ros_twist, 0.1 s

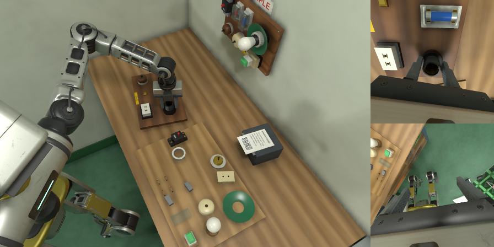R 352 -196 331, 0 0 -100, 0 -100 0, 110. L 270 523 52, 0 0 -100, 97 24 0, 45. Base. Camera 499 -151 933, -13 55 -82, 98 22 -1

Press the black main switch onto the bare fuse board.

right_twist: {linear: {x: 0.000, y: 0.000, z: 0.000}, angular: {x: 0.00, y: 0.00, z: 0.00}}
right_gripper: {position: 0.110}
left_twist: {linear: {x: 0.002, y: 0.001, z: 0.079}, angular: {x: 0.00, y: 0.00, z: 0.00}}
left_gripper: {position: 0.045}
cmd_vel: {linear: {x: 0.000, y: 0.000}, angular: {z: 0.00}}
